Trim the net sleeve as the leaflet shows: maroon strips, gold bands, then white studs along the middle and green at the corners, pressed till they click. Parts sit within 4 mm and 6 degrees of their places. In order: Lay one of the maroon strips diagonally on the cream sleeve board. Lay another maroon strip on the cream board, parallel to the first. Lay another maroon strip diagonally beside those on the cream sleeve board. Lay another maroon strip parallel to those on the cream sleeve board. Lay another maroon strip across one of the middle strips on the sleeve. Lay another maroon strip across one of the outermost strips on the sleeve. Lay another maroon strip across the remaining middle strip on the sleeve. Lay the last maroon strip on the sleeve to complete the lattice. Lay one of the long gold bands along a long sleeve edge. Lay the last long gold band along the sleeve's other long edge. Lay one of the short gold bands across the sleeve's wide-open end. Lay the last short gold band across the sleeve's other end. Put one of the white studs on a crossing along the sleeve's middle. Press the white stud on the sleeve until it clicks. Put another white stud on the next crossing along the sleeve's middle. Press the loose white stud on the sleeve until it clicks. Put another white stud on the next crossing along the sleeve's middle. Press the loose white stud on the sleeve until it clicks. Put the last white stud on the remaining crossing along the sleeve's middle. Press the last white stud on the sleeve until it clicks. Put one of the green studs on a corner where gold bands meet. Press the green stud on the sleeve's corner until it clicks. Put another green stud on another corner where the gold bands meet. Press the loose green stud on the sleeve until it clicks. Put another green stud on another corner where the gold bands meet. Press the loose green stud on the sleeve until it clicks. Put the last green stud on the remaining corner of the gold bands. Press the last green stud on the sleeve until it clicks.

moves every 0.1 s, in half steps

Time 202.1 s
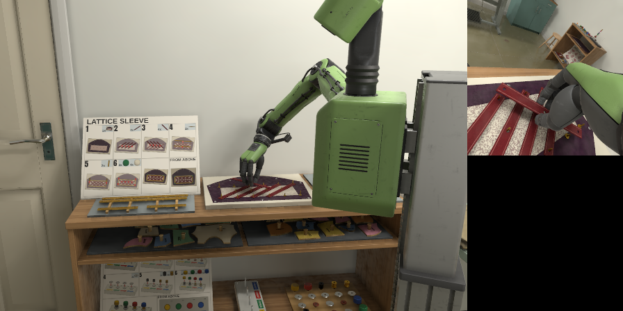C516 R514624595493599491435489425015t515531625i524560626m506561626r490540563e572531587

R500514497
hold
R500500500
hold
hold
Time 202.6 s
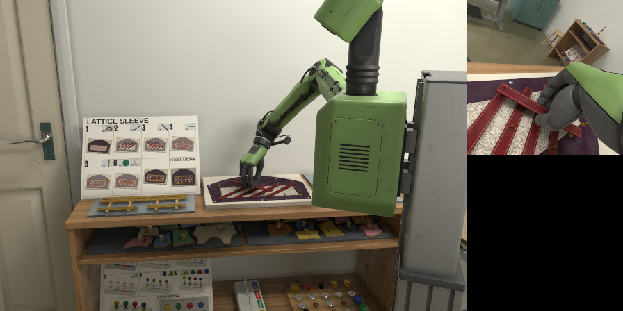C516 R514626595494600493435491425015t515531625i524560626m506561626r490540563e572531587

hold
R499502499
R499504499501500499500
R499506499503500497500
R499508499503500497500
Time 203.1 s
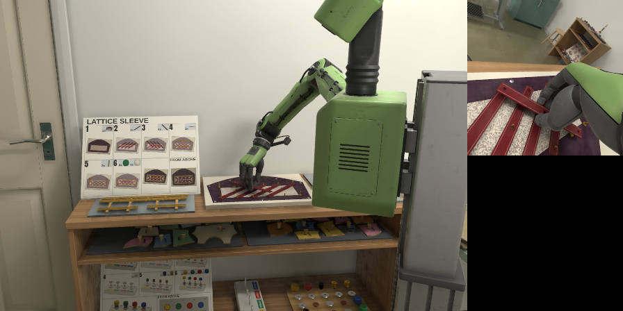C516 R514627595495600494434492425015t515531625i524560626m506561626r490540563e571531587

R499508499503500497500
R499508499
R500508500503500497500
R500508500
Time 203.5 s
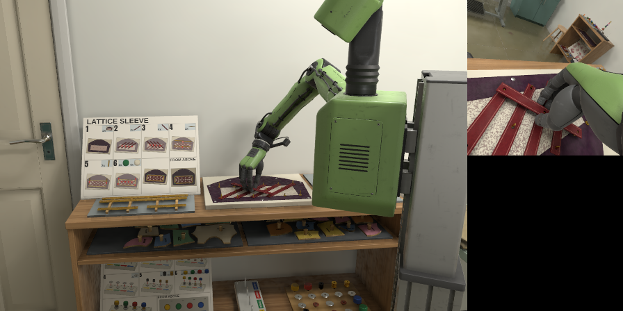C516 R514629595497600497434495425015t515531625i524560626m506561626r490540563e569531587

hold
hold
Rt501504499m500499499
Rt500501500i500499500m500499500
Rt500499500i500501500m500501500
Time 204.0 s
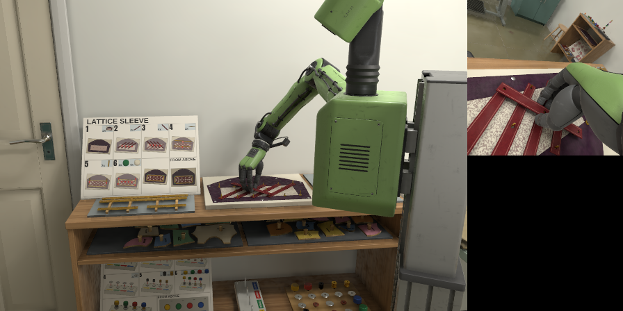C516 R514629595497600497434496425015t515531625i524561626m506562626r490540563e569531587

Rt500497500i500502500m500502500
Rt500496500i500503500m500504500
Rt500495500i500504500m500505500
Rt500494500i500505500m500503500r500500501
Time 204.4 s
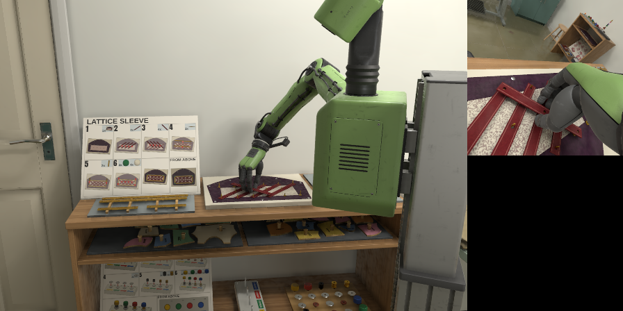C516 R514629595497600497434496425020t515530624i524564626m506565626r490540563e569531587

Ri499503499r500500502
hold
Rr500500502
hold
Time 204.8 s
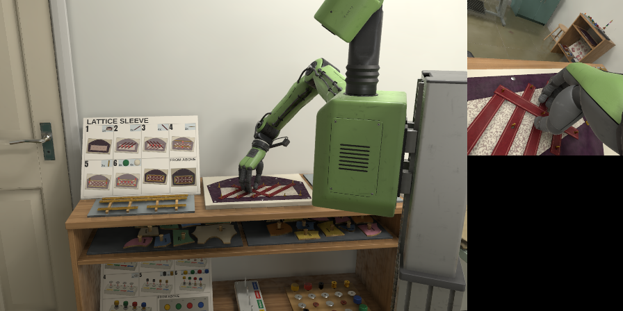C516 R514629595497600497434496425025t515526624i523567625m506567626r490540565e569531587

R501498499t499498500i500499500
R500494500497498500500
R501486501496496501500t500499500
R500478500494494502500t500502500
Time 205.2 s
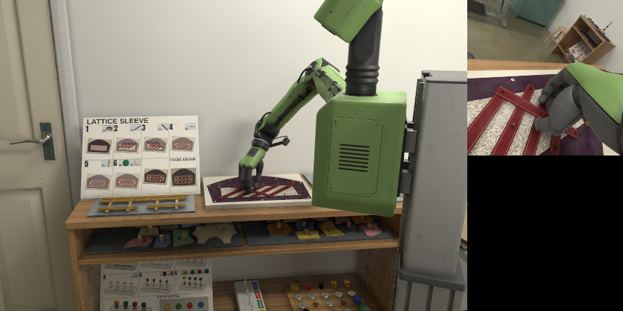C516 R514627595497600495435494424027t515525624i523566625m506567626r490540566e569531587

R500470500493492501500
R500466500492492499500
R500476500494494500500t500501500
R500490500
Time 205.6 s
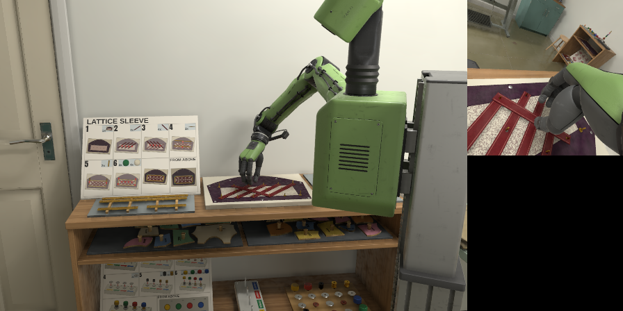C516 R514622595497599490439490421025t515527624i523566625m506567626r490540566e569529586

hold
hold
Ri500501500
Rt500496501i500506502m500496497
Rt500484502i498519503m499484485
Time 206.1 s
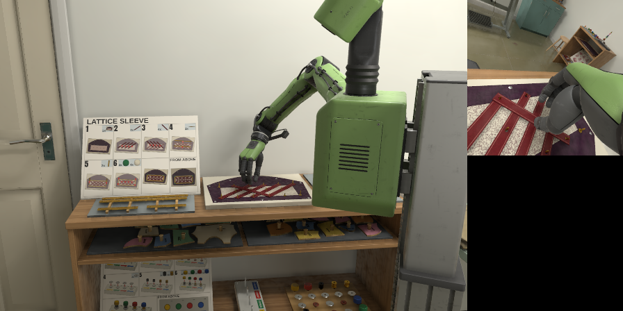C516 R514621595497599490440490421027t515525625i523570626m506564624r490540566e568529586

Rt500471501i497531501m499477467
Rt500467498i493531497m500483461
Rt500475497i494521496m501494466
Ri495509497m501499481
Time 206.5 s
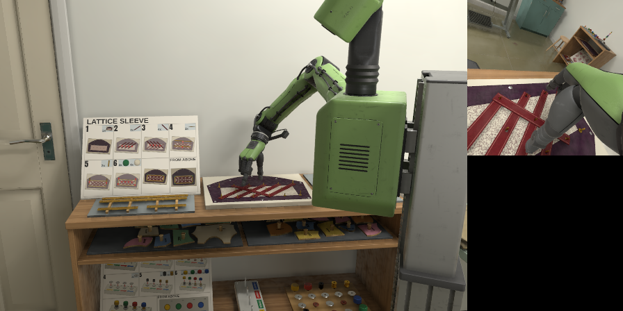C516 R514621595497599490440490421069t515490624i517603625m506544579r490540566e568529586

hold
Rm500500497
Rm500500499
R502500506t500511501i499493501
R510498520499504501500t501516501i500488502
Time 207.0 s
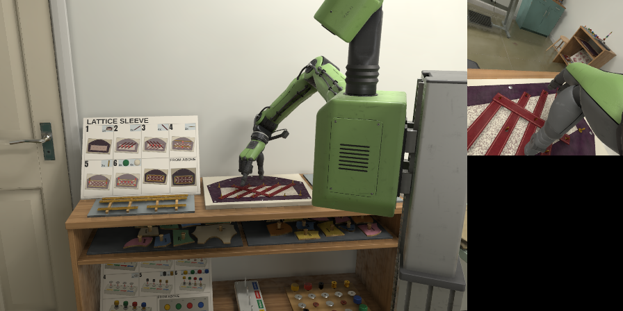C516 R514621596497599490440490421069t515490623i515603624m506544575r490540566e568529586

R523498538500508503500t500515498i500487501
R534498553498512504500t500512492i500488493
R543498561500514503500t500513484i500489489
R549496561500514503500t501510485i501488483
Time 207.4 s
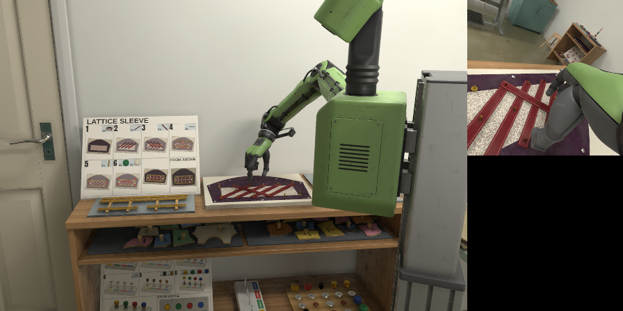C516 R521621606493599490434488426039t516510617i515585620m506543575r490540566e574533587

R548496554500512503500t501511490i501490488
R539498541499510501500t501511496i501490493
R527498527500508500500t501508499i501493498
R513498512t500500499i500499499m500500498r500500499
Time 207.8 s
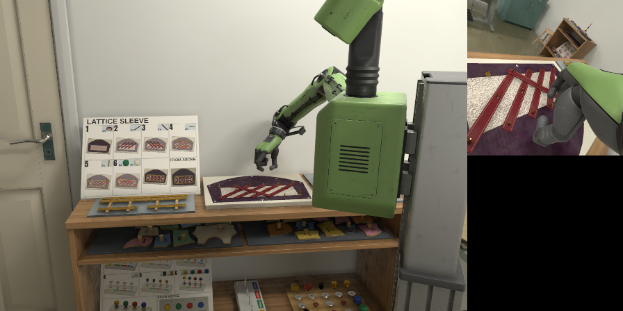C516 R529620615491599490429486431020t517523607i517572608m506543575r490540566e579538588

Rt499496500i500499500m500500499r500500501
Rt500499500i500497500m500500501r500500501
Rt500502500m500500501r500500501
Rt501505500
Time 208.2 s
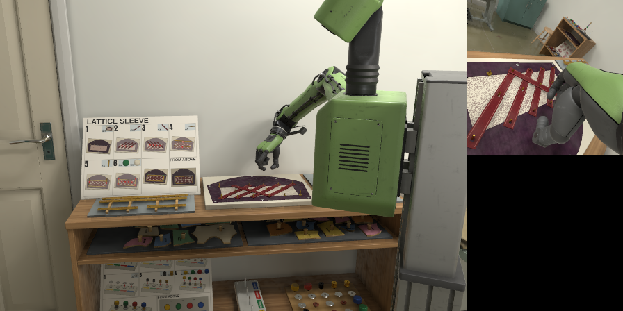C516 R530620615491599490428487432020t517522607i517569607m506543574r490540567e579537588

Rt500501500i500499500r500500499 B500500494
R500500500t500501500i500499500m500500498r500500498 B500500479
Rt500499500m500500499r500500499 B500500460
R504500502t500501500i500498500m500500499r500500499 B500500446
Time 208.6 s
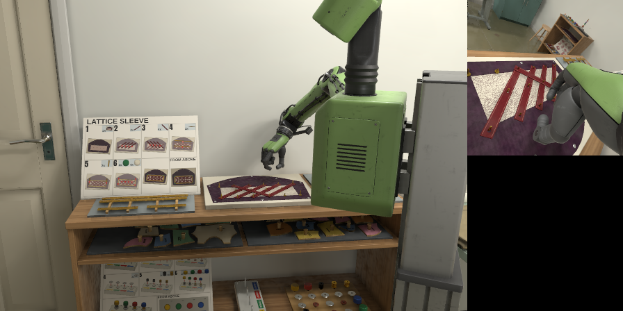C516 R538620617491599491425487436017t517524607i517568607m506543573r490540565e586537587

R506500500i500500501m500500501r500500501 B500500442
Rt500502500i500499500m500500499r500500499 B500500447
Ri500501500m500500501r500500501 B500500462
B500500482
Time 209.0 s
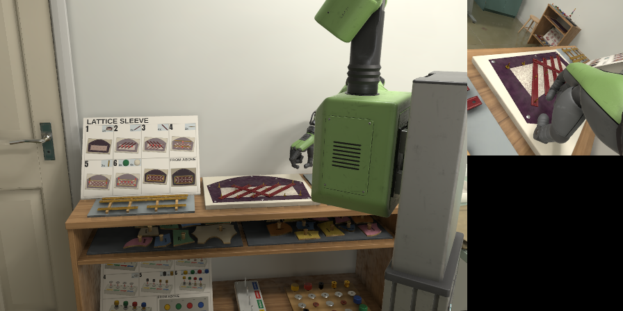C516 R563620621489599492416487448015t517525607i517567608m506543573r490540565e605538584

R494500500
R494500500
hold
hold
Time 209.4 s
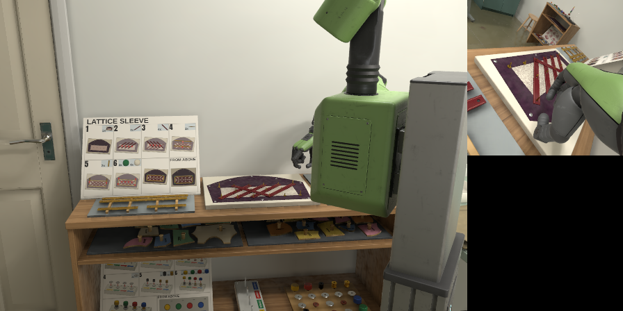C516 R563620621489599492416487448015t517526607i517568608m506543574r490540566e606537584

hold
R521498511500504500500
R545498524500510503500
R573496531500514503500
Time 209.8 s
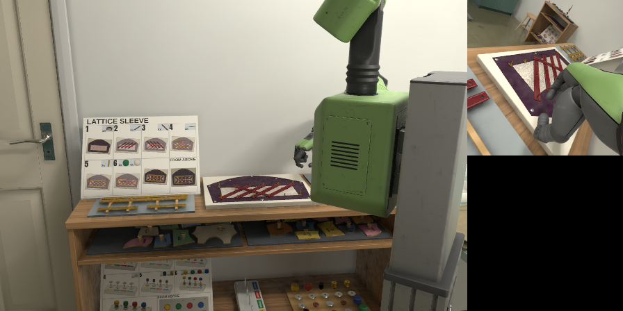C516 R567620623489599493414486451015t517526607i517568608m506543574r490540566e608539584

R589496534500516503500
R596496530499516501500
R598494523500518500500
R600494516500518500500
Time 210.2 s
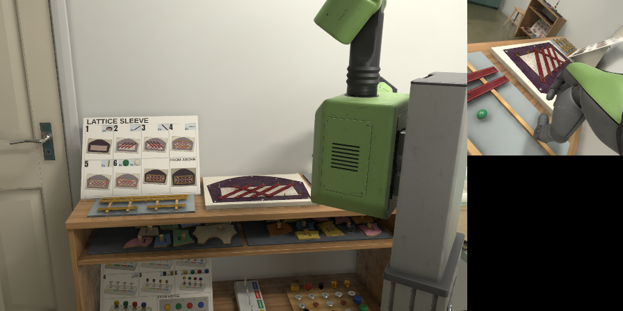C516 R587619630486599494409485462015t517526607i517568608m506543574r490540566e615545581

R599492509500516500500
R600496502500516500500
R601494499500516500500
R600494492500516500500
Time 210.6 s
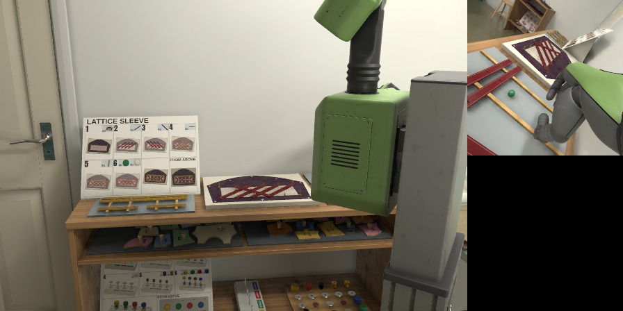C516 R608618631485599496405484473015t517526607i517568608m506543574r490540566e622550578

R596492484499516499500
R578494482499514499500
R556496485499510499500
R527498492
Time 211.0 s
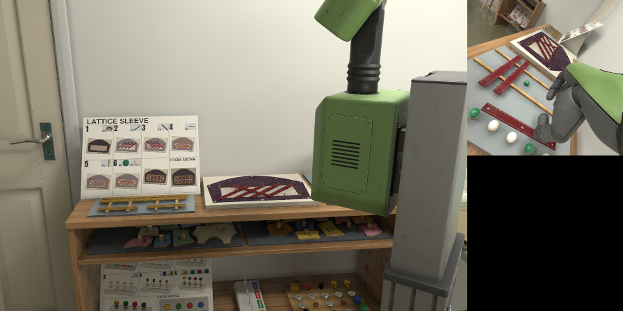C516 R625617628484599497403484483015t517526607i517568608m506543574r490540566e628555575

hold
hold
hold
R500498500
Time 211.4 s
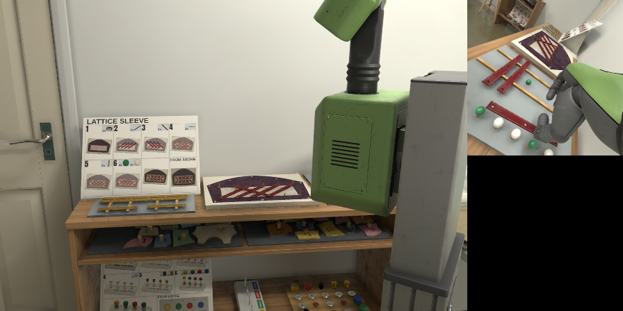C516 R626617627485599497403484483015t517526607i517568608m506543574r490540566e628555575

R500502500e500508500
R500514500e500520500
R500526500e500528500
R500524500e500526500
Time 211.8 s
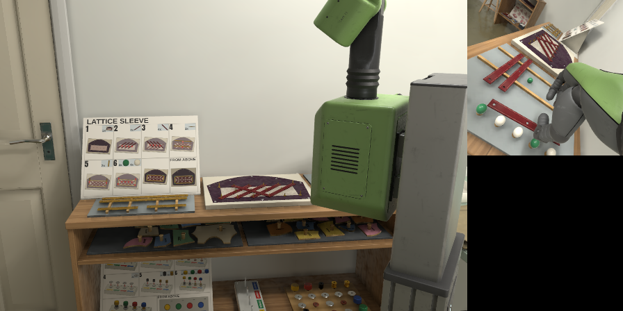C516 R626620627485599497403484483015t517526607i517568608m506543574r490540566e628559575

R500512500e500514500
hold
hold
R499500499
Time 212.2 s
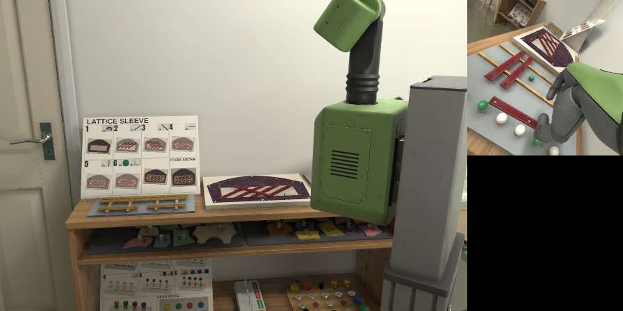C516 R626621627485599497403484483015t517526607i517568608m506543574r490540566e628560575

hold
R500504500
R499514501500500497500
R497524503502500493500
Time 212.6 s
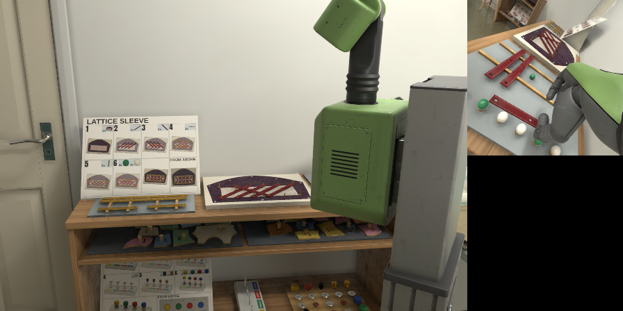C516 R626623628486599497402486483015t517526607i517568608m506543574r490540566e628560575

R497530503501500492500
R497532503501500492500
R499532501503500492500
R499530501503500492500
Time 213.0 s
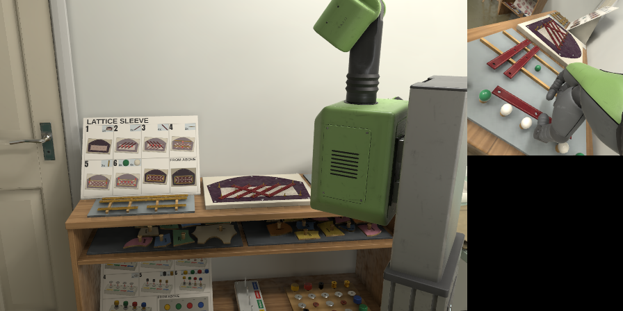C516 R625630628492600498402492483015t517526607i517568608m506543574r490540566e628560575

R499530499502500490500
R499530499502500490500
R499528499502500493500
R500522500502500493500
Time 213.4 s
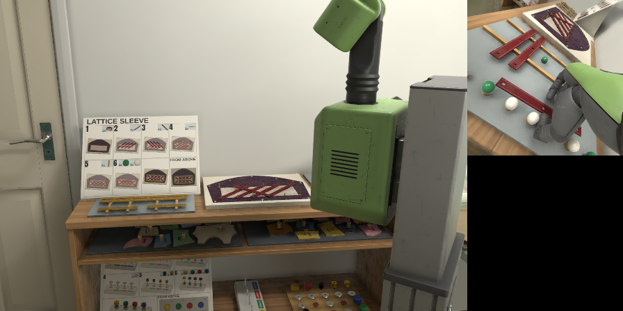C516 R625636628498600499401498483015t517526607i517568608m506543574r490540566e628560575

R500516500
R500512500502500496500
hold
R500504500
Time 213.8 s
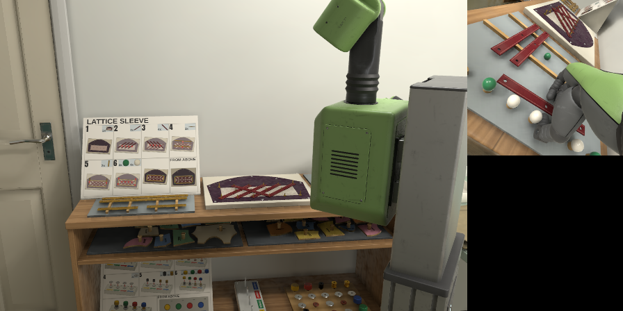C516 R625638628501600500401501483015t517526606i517568607m506543574r490540566e627560575

Ri500500501
Rt501505500i500496501
hold
hold
Ri500496501
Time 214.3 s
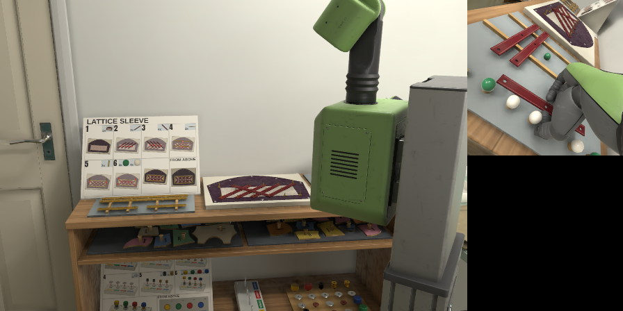C516 R625638628501600500401501483009t517530606i518565607m506543574r490540566e627560575

R503504500t500501500i500496501
Rt500501500i500496501
Rt500502500i500496501
Rt500503500i500496501
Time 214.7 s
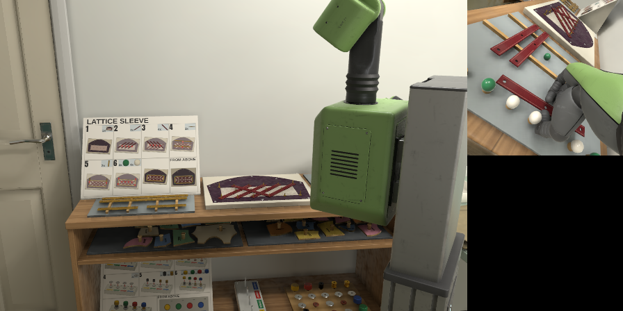C516 R625638628501600500401501483006t517532607i518562607m506543574r490540566e627560575

Rt500503500i500496501
Rt500499499i500499500
Rt500501498i500498499m500500498r500500498
Rm500500497r500500497
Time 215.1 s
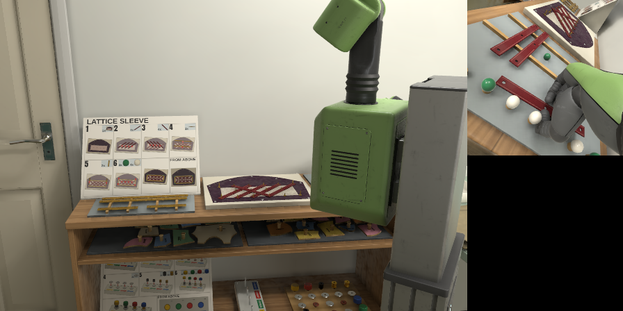C516 R625638628501600500401501483005t517532606i518561607m506543574r490540566e627560575

Rm500500497
Rm500500497r500500497
Rm500500497r500501498
Rr500501498
hold
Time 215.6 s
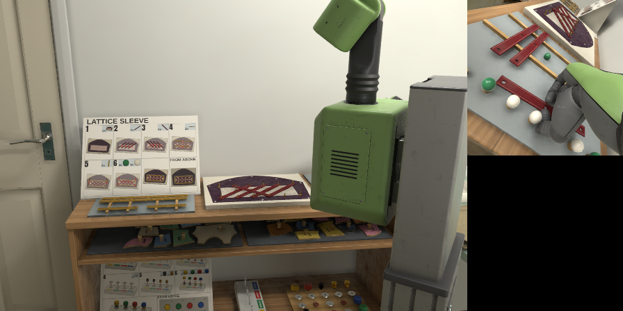C516 R625638628501600500401501483005t517532606i518561607m506543569r490541562e627560575

R503502500
R503498500499500501500
R503492500500500503500
R501484499498500504500
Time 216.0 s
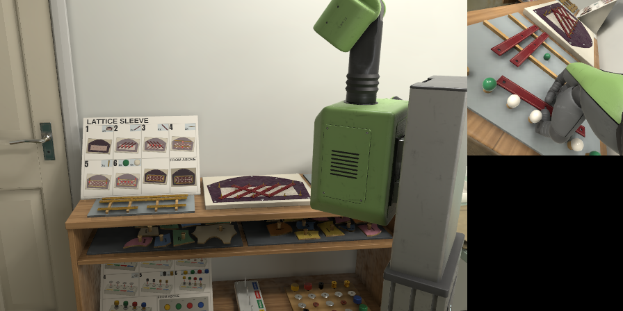C516 R626637628500600500401500483005t517532606i518561608m506543568r490541561e627560575

R497474500498500507500
R493464501498498510500
R480464507501496510500
R464474513501492507500
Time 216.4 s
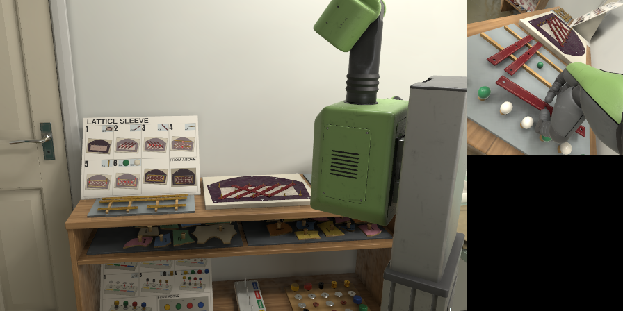C516 R624631629494600499402494482005t517532606i518561608m506543568r490541561e627560575

R441480518501488504500
R418478522504484504500
R404476521504482504500t500501500i500497499
R400476517504482504500
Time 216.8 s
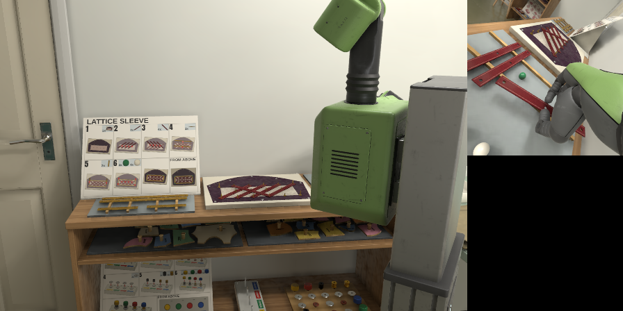C516 R608626633491600500405491471005t517532606i518561608m506543568r490541561e621555579

R400480508504482504500
R400484498501480504500
R399490488500480503500
R399496477500480503500
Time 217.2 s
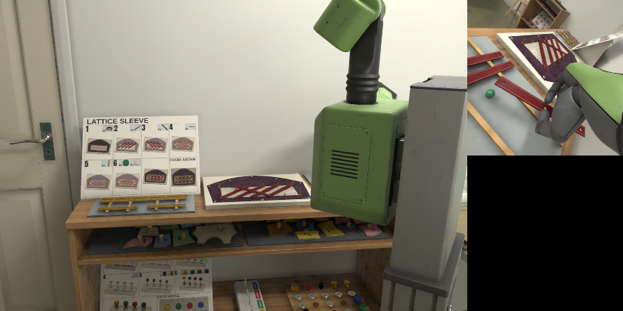C516 R587623633488599500410489458005t517532607i518561608m506543568r490541561e613548582

R404500467498478504500
R406500460497478503500
R408498453496478501500
R410496446496478501500
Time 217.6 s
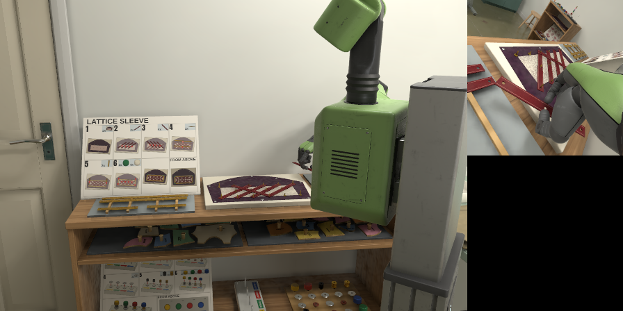C516 R567623625488599496418488444005t517532607i518561608m506543568r490541561e606542584

R414494442499478501500
R419494438497478500500
R425494430497478500500
R429494424496478498500
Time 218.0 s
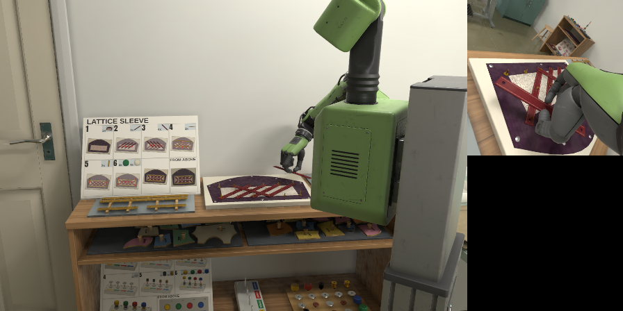C516 R550622612489599493428487432005t517532607i518561608m506543568r490541561e598536585

R443496427496480498500
R461496441497484500500
R478498460497490500500
hold
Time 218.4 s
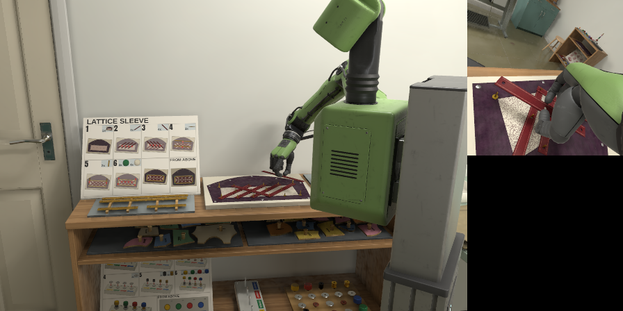C516 R541621599492599490436487424005t517532607i518561608m506543568r490541561e593531584

R499500496
hold
hold
hold
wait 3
